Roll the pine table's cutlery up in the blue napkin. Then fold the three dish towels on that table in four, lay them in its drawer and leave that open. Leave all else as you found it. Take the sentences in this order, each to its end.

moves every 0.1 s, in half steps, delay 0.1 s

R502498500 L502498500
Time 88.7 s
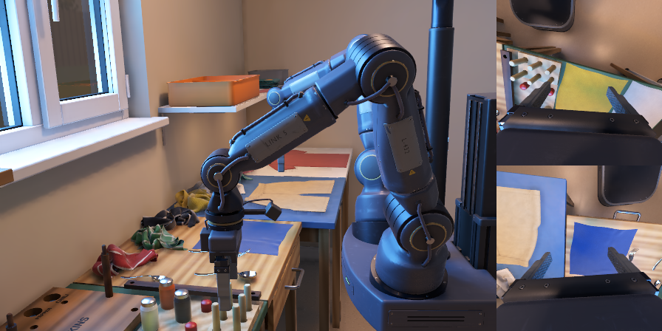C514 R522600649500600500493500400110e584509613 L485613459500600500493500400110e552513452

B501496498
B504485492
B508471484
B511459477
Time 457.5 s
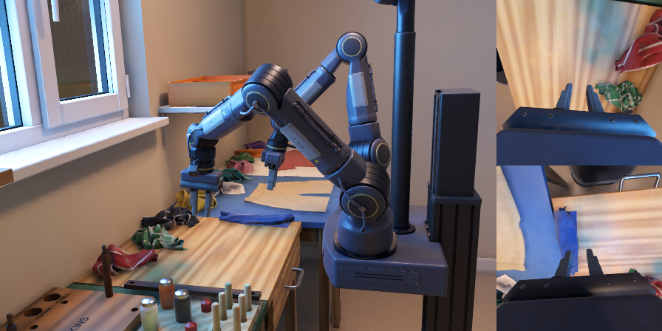C514 R513617649483598504476500403028e580505643 L460617583491600502404491525027e509525526

hold
R502498498
hold
R498498498502494500500 L496498502504506500500
R494500499502488500500 L487500505506512501503
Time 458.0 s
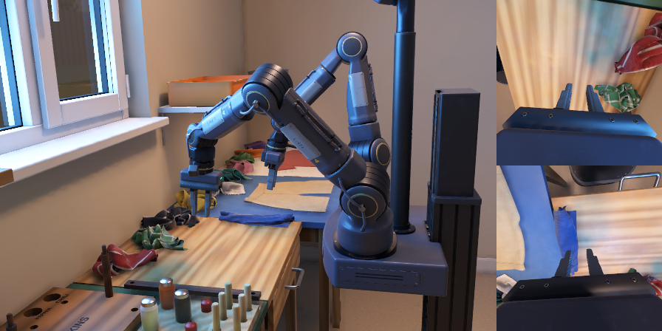C514 R513617648483598504476500403028e579505643 L460617583491600502404491525027e509525526

R488502497502480498500 L481502506510520503500
R486502496504476496500 L477502510513524505500
R486502496504474496500 L475502509513526505500
R484502496504472498500 L473506511513526505500
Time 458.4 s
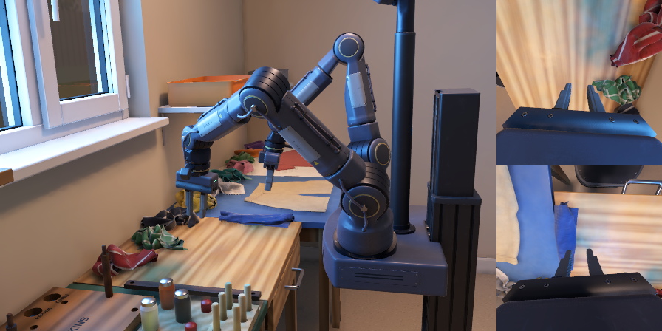C514 R510618648484599504492503400028e575506642 L455618585490599512409486539030e506528522

R485502494504472498500 L474508513515526506500
R485502494504474498500 L476506514515526508500
R486502496504474498500 L474506513513526509500
R486502496504472496500 L476508514513526509500
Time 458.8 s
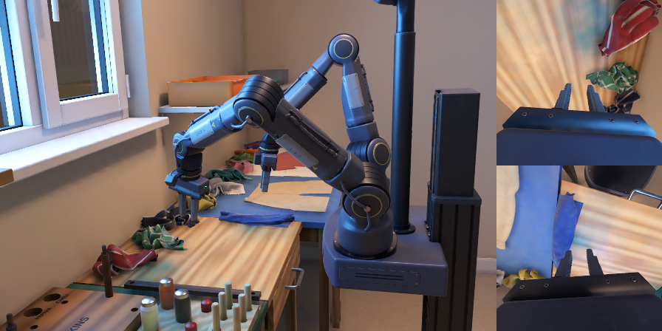C514 R506618647485599504513506401028e572506642 L449619588489596524419477554030e502533518

R484504496504474496500 L478510514513524507500
R485504494504474498500 L476510514515524510500
R485502494502474498500 L476510516515524512500
R485502494502474498500 L478510516515522512500
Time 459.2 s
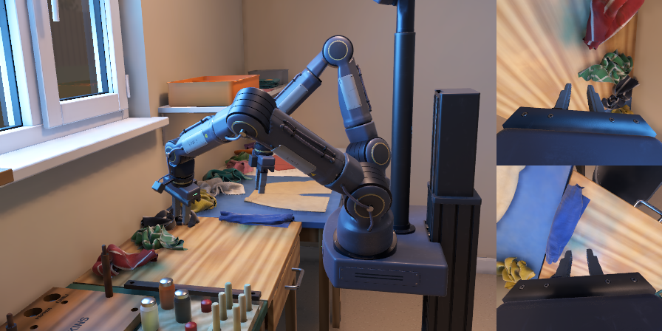C514 R502619646486599504532508406028e567507642 L444622591488592536432466565030e498539514

R484502496502474498500 L478512518513522511500
R486502496502474496500 L478514518513522511500
R487502495502474496500 L478516520515522514500
R485502494504474498500 L480518520515522514500
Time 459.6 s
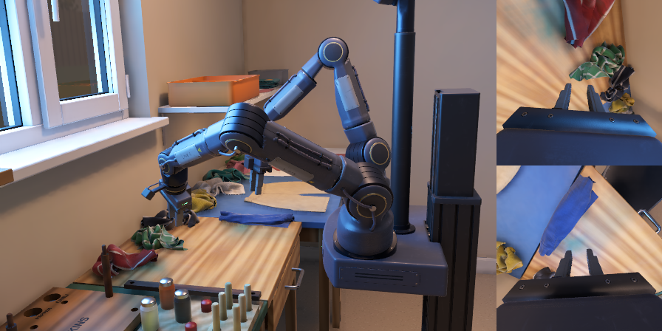C514 R499620645488599503551509414028e563509643 L438625595488587547448454572030e494548511

R485502494504474498500 L482520520513520513500
R485502494502474498500 L482520520513520513500
R487502495500474496500 L481522524514520516500
R487502495502474498500 L481524524514518516500
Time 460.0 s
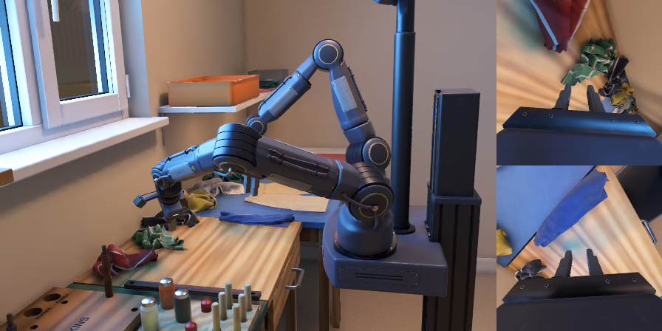C514 R495621644489599503567509426028e560510643 L434630600487580558465442573030e489559509

R487504495502476498500 L481524524512518515500
R487502495502476498500e479508494 L483524522512518515500
R489502495500480498500 L488520519511514513500
R492500495500486498500 L493514513509508511500
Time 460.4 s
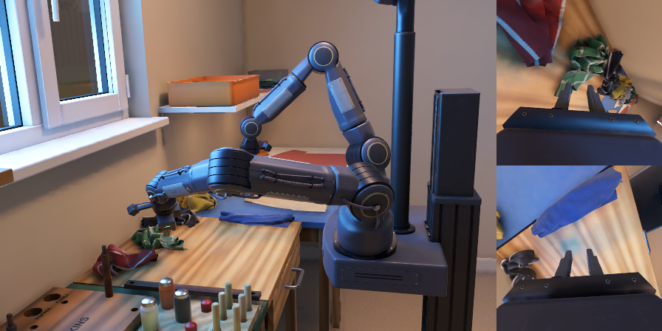C514 R492622643491600503580509440028e556512643 L430635605487573567482432571030e486571508

L497506508505504507500
hold
hold
L502498500
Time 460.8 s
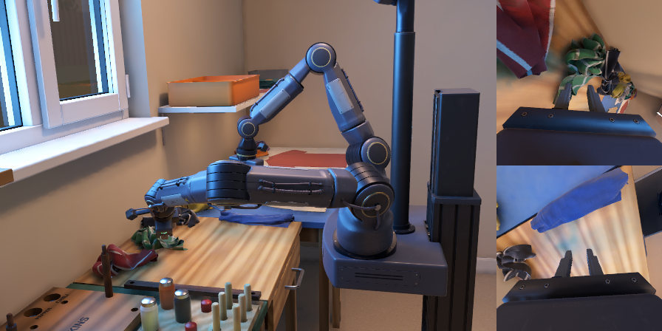C514 R491622642492600502582508444028e555512643 L429637606486570570487429569030e486573508

hold
L502502504
L501506510
L498512514
L498516518
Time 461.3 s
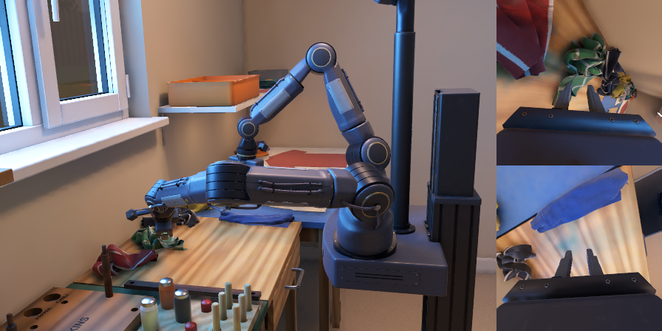C514 R491622642492600502582508443028e555512643 L428638608487570570487429569030e485574510

L498518518498500500500
L498516518
L498516520
L498516518
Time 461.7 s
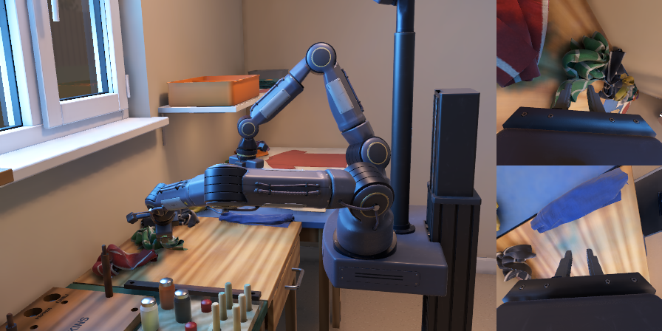C514 R491622642492600502582508443028e555512643 L427643613487571569486430570030e483577514

L498512514
L501508510
L501504506
hold
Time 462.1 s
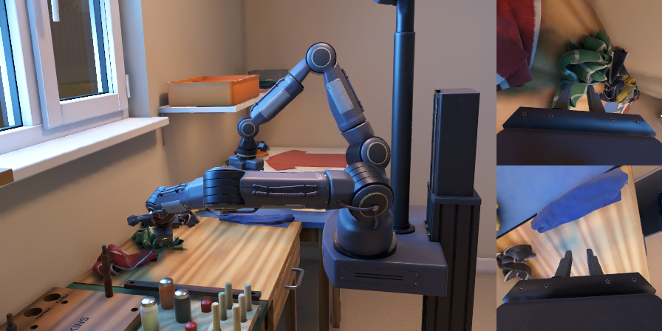C514 R491622642492600502582508443028e555512643 L427645614487571569486430570030e483579516

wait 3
L502498502
L502498504
L503498508
L503498510502502500500
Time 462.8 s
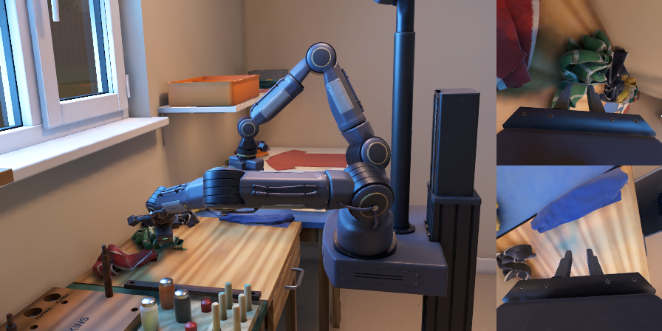C514 R491622642492600502582508443028e555512643 L427645615487571569486430570030e483579517

L503498508
L501500506
L502498504
hold
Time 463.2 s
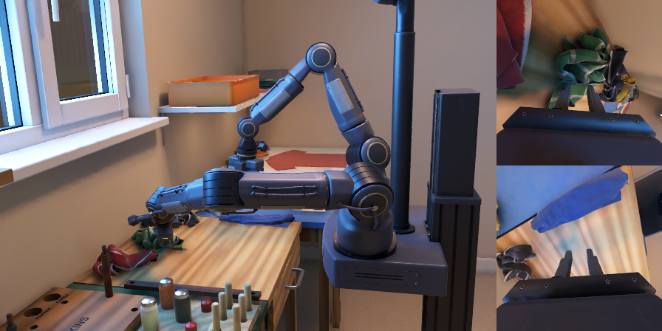C514 R491622642492600502582508443028e555512643 L427645617487570570487429569030e482580518

hold
hold
L502498500500500500489
hold
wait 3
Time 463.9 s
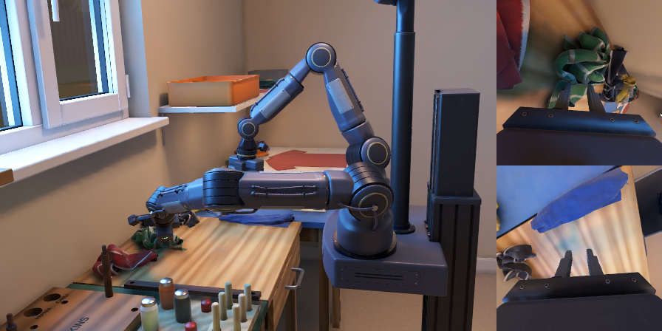C514 R491622642492600502582508443028e555512643 L427645617487570570487429569019e482580518

hold
L502498500500500500491
hold
L502498500500500500490
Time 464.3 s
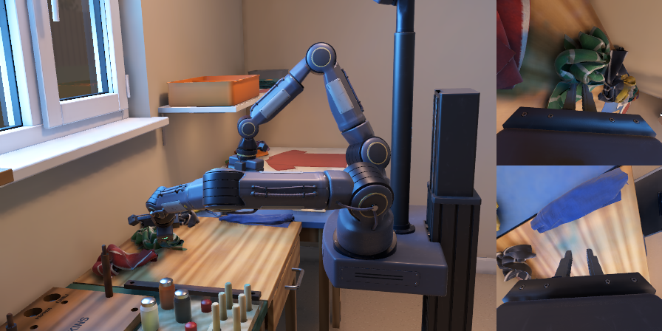C514 R491622642492600502582508443028e555512643 L427645617488571570487429569010e482580518

hold
hold
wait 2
L502492496494502503510
L503488494487504505517
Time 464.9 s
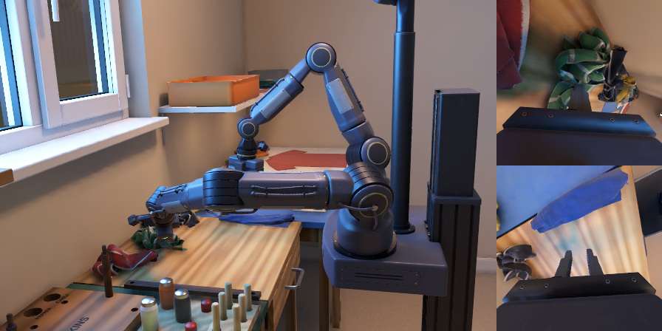C514 R491622642492600502582508443028e555512643 L427645617488571569487429570000e482579519

L505482492483506506500
L505482490479508508521
L505486494475510507500
L502492498475510507503
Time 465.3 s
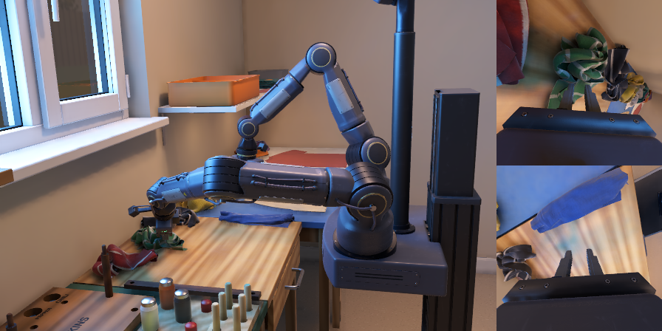C514 R491622642492600502582508443028e555512643 L428642615487579560494439579021e483570524

L502494500475510507500
L502496500475510507500
L504498502475510507500
L504500502475512507503
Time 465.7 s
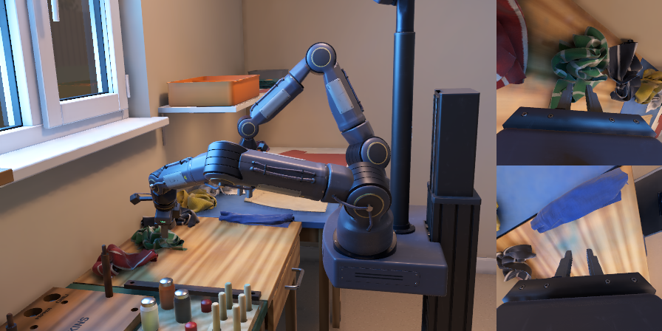C514 R491622642492600502582508443028e555512643 L428641615487588545504455589024e484566532

L504498504475512505500
L504502504477510506500
L503510506485506504500
L501520506e494522517
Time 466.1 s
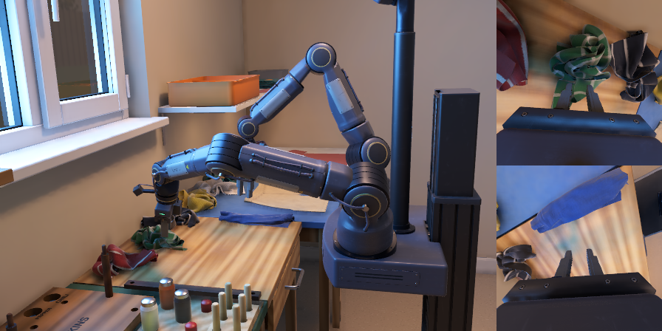C514 R491622642492600502582508443028e555512643 L428642617485594530513471595027e485564541

L499526506
L498526504500500500500
L498520502
L500516502
